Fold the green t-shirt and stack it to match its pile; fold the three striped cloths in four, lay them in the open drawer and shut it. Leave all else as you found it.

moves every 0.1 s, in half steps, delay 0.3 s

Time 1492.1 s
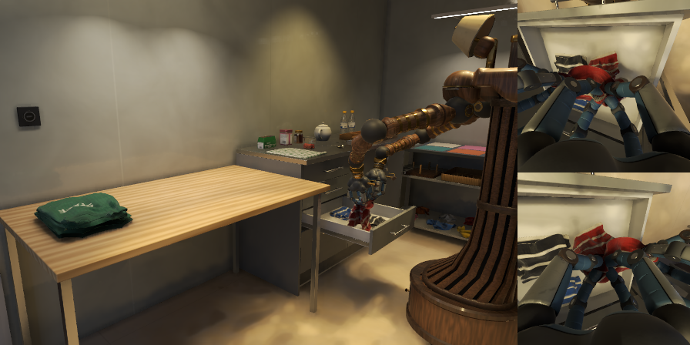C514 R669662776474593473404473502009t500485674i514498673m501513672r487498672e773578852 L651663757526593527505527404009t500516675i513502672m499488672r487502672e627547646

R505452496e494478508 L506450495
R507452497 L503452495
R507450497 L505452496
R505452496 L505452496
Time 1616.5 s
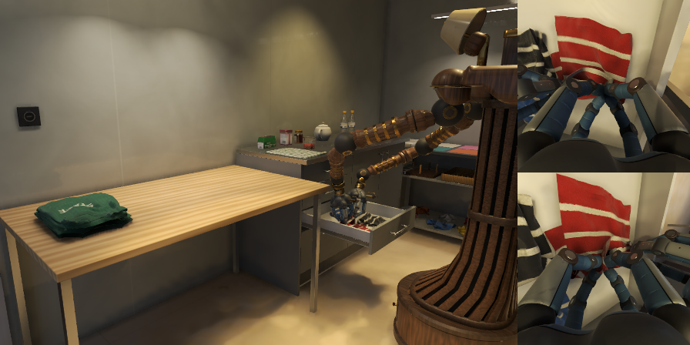C514 R646697789468582453406467507008t500485673i513498673m500512672r488497671e762591816 L631696771524597510503509400002t500513674i511501672m497491672r490502672e605567680

R510450493507500497500e507462522 L508452496508500499500
R507448493508502499500e505462521 L508450496508500499500
R510450493508502499500e505462521 L506452495508498499500
R510450493508500499500e502462518 L506452495510498497500e486476475
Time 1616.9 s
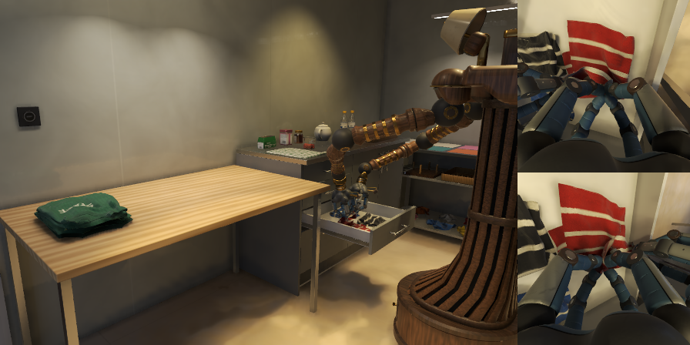C514 R648687788468586459406468505008t500485673i513498673m500512672r488497671e765582822 L632687770525596516504516401002t500513674i511501672m497491672r490502672e600560673

R507450493508500499500e500462517 L506452495510500497500
R509450491508500499500e498462516 L507450493508500499500
R515448486507500500500e508464516 L514450488509498501500
R518446481507502505500e517468514 L520446482508498503500
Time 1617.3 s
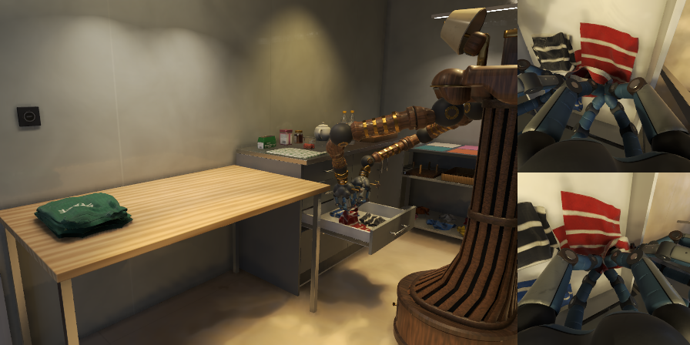C514 R650676787469588465405468505008t500485673i513498673m500512672r488497671e767573827 L634676770525594523505523403002t500513674i511501672m497491672r490502672e596554667

R521446481507502505500 L522444479507498505500
R522446479507502505500 L521446481507500505500
R521446478507502505500 L519446479508500503500
R519446479507500505500 L519446479508498503500
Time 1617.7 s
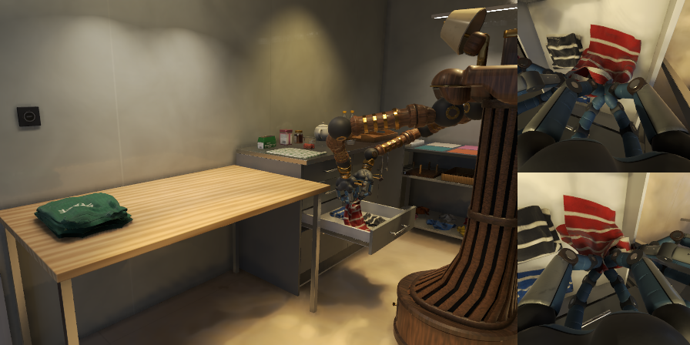C514 R652664784467590471406467504008t500485673i513498673m500512672r488497671e770564831 L636665767524593529505529404002t500513674i511501672m497491672r490502672e593545661

R519444479507500505500 L519446479508498506500e492468473
R521446478507502505500 L522448479508498506500t500478484
R521446478507502505500e513476506 L522446479507498505500i470499477
R521446478507502505500e510472507 L524446480507498505500
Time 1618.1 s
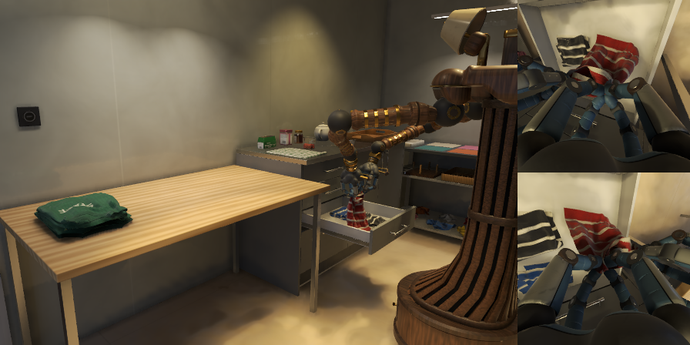C514 R657652780464590477407463503008t500485673i513498673m500512672r488497671e775558834 L640653763520591535505534406002t500513674i511501672m497491672r490502672e591538654

R519448479507502505500 L519448479507498505500
R519450479505502506500 L521452481507500505500
R519452479505500506500 L521452481507500505500
R521452481505500506500 L521450481508498506500e499484477
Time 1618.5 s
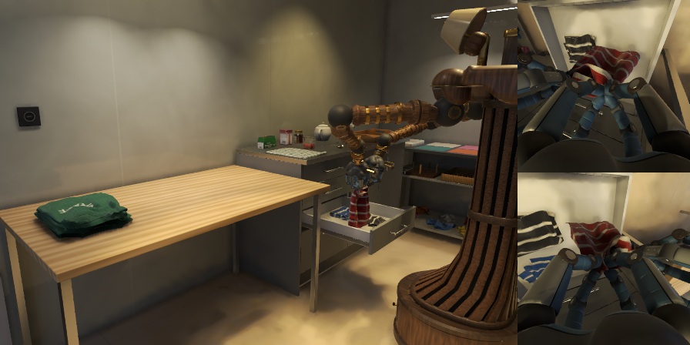C514 R661640776460590483409460502008t500485673i513498673m500512672r488497671e779552836 L645641759516590540505540408002t500513675i511501672m497491672r490502672e590532647

R521450481505502506500 L518450481507498507500
R518454481505502506500e508482503 L520454482505498506500
R511472488 L513472489
R503492495502500501500
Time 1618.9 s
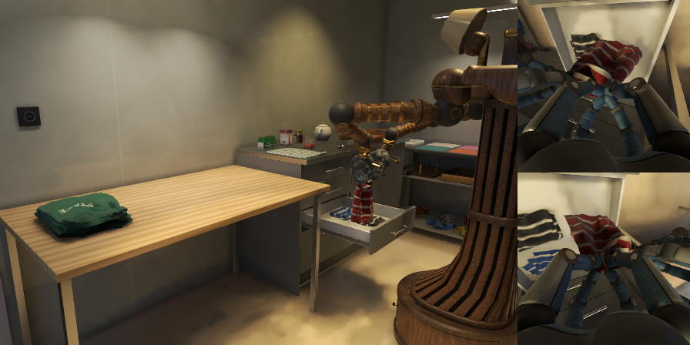C514 R665629772455588487411455501008t500485673i513498673m500512672r488497671e783549836 L649630755512588545504545411002t500513675i511502673m497491672r490502672e590529641

R500500500
hold
hold
R502496497 L502496497502500501500
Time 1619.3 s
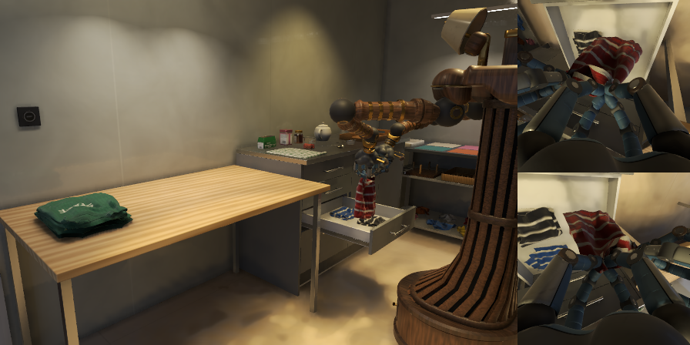C514 R668623769453587490412452501008t500485673i513498673m500512672r488497671e785547837 L651623753509588547504547412002t500513675i511502673m497491672r490502672e589526639

R501490498e497492500 L502490497e500494500
R501482498e497482500 L501482498e500482503
R501472498e498474499 L502472501e499474504
R501464498e498466499 L503464500e500466503
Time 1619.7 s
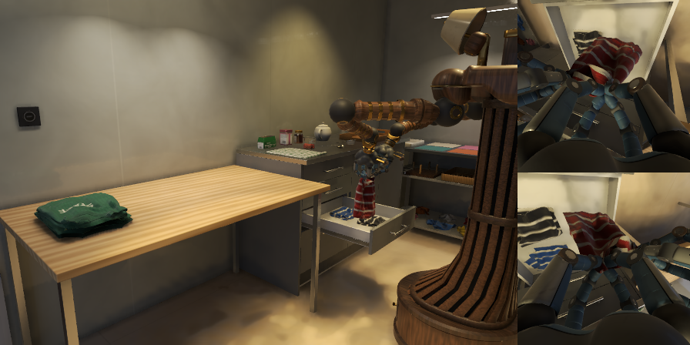C514 R668623769453587490412452501008t500485673i513498673m500512672r488497671e785547837 L651623753509588547504547412002t500513675i511502673m497491672r490502672e589526639

R503458500e498460499 L501458498e499460502
R501450498e497454500 L501450498e500454500
R501444498e497450500 L501444498e500448500
R501448498e497452500 L501448498e500452503
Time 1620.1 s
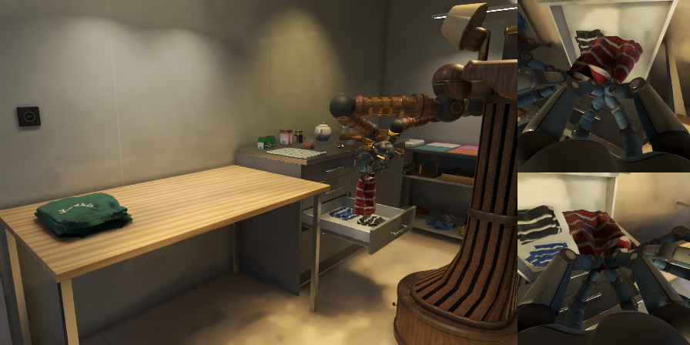C514 R668617770453587490412452501008t500485673i513498673m500512672r488497671e785541837 L652617753509588548504547412002t500513675i511502673m497491672r490502672e589520639

R501456498e497458500 L501456498e500458503
R501462498e497464500 L501462498e500464503
R501468498e498468499 L503468500e500470503
R501464498e498464499 L503464500e500466503
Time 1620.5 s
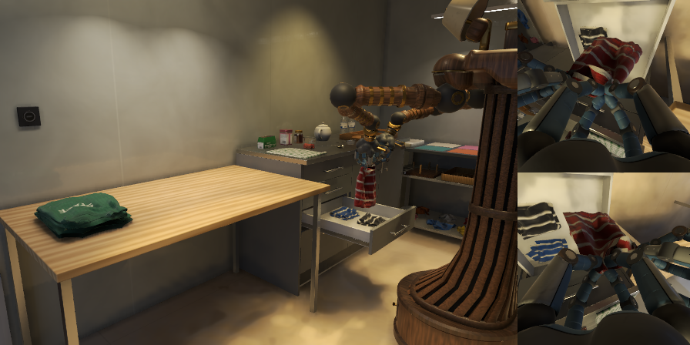C514 R668606770453587490412452501008t500485673i513498673m500512672r488497671e785530837 L651606753509588547504547412002t500513675i511502673m497491672r490502672e589509639

R503458500e498458499 L501458498e500460503
R504456498e500458500 L501454498e499458502
R502454497e497458500 L501454498e500458503
R501462498e497464500 L501462498e500464503
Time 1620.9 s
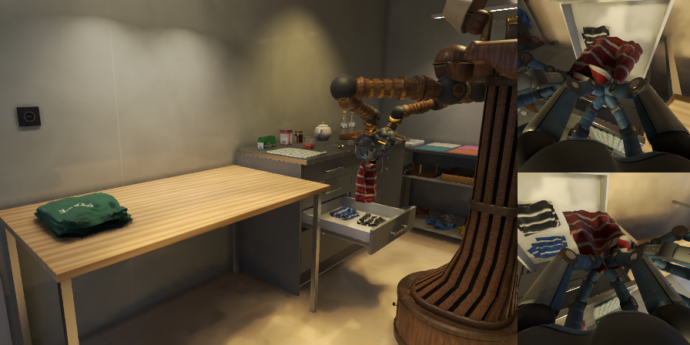C514 R668598770453587490412452501008t500485673i513498673m500512672r488497671e785522837 L652598753509588548504547412002t500513675i511502673m497491672r490502672e590501639

R501470498e498470499 L501470498e500470503
R501462498e498464499 L501462498e500464503
R501454498e497456500 L501454498e500458503
R501458498e497460500 L501460498e500462503
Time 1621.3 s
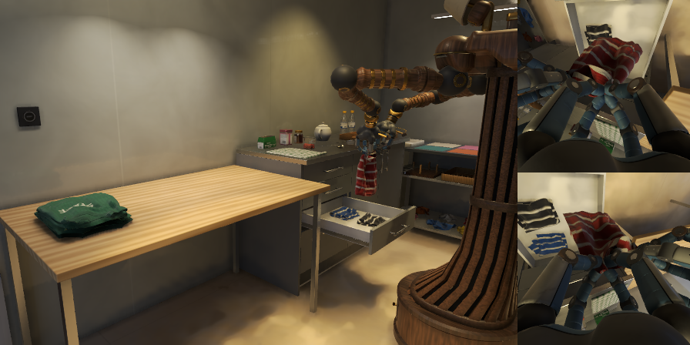C514 R668588769453587490412453501008t500485673i513498673m500512672r488497671e785513837 L651588753509588547504547412002t500513675i511502673m497491672r490502672e590492639

R501462498e498464499 L503462500e500464503
R501460498e498460499 L503458500e500462503
R503456500e497456500 L501456498e499458502
R503462500e497464500 L501464498e499466502
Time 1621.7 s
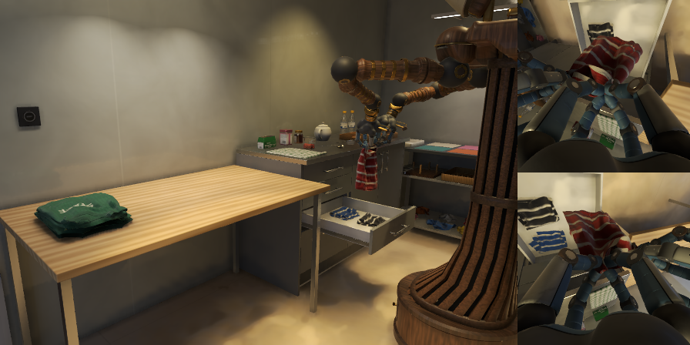C514 R668581770453587490412452501008t500485673i513498673m500512672r488497671e785504837 L651581753509588547504547412002t500513675i511502673m497491672r490502672e589483639

R501470498e498472499 L502470497e500472503
R501466498e498468499 L501464498e500466503
R501462498e497462500 L501460498e500462503
R502466497e497466500 L503466500e500468503
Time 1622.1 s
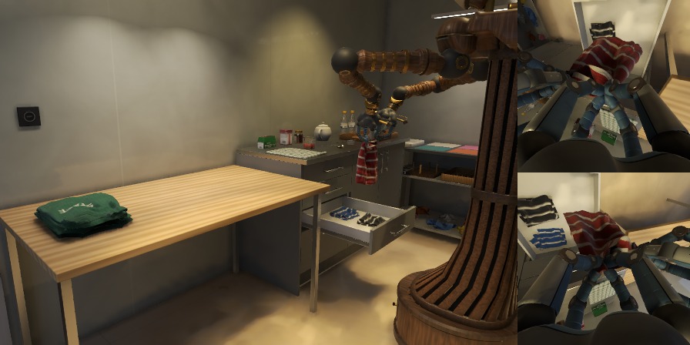C514 R668572770453588490412453501008t500485673i513498673m500512672r488497671e785495837 L651572753509588548504547412002t500513675i511502673m497491672r490502672e590475639

R502474497e498474499 L503476500e499476504
R501484498e498482499 L501486498e499484504
Le500496503
hold
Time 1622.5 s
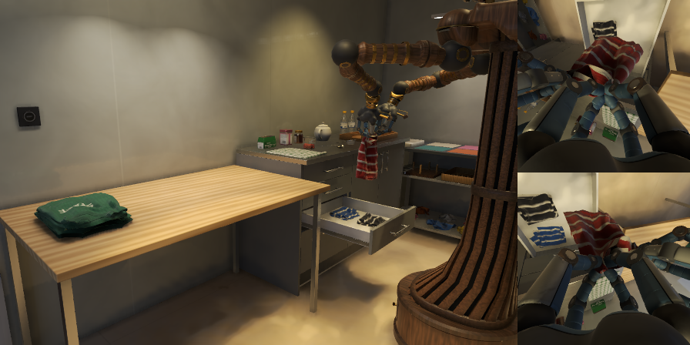C514 R668564770453587490412452501008t500485673i513498673m500512672r488497671e785488837 L651564753509588548504547412002t500513675i511502673m497491672r490502672e590467639

hold
hold
hold
B500501500
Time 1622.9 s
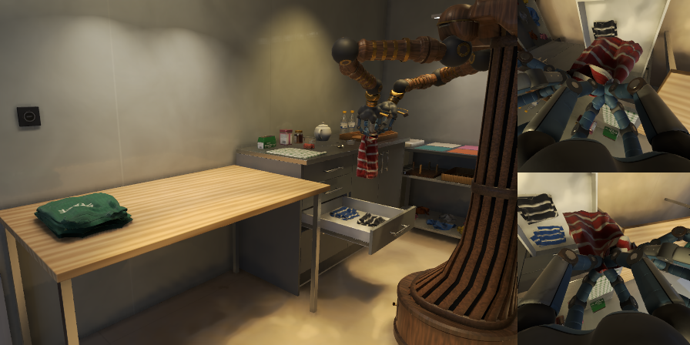C514 R668562770453587490412453501008t500485673i513498673m500512672r488497671e785486837 L651562753509588547504547412002t500513675i511502673m497491672r490502672e589466639

B500505500
B500513500
B500521499
B499529499
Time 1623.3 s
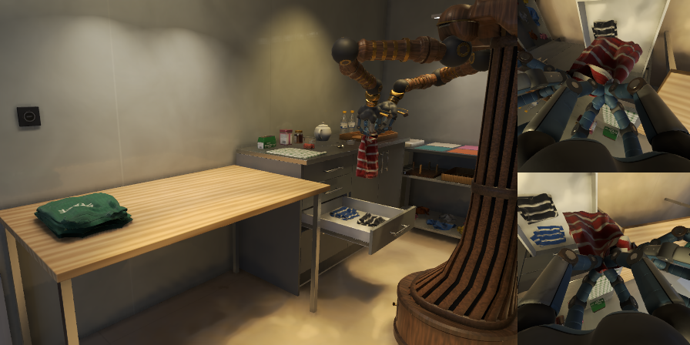C514 R668562770453587490412452501008t500485673i513498673m500512672r488497671e785485837 L651562753509588547504547412002t500513675i511502673m497491672r490502672e589465639

B499536499
B499543499
B500549499
B500553499
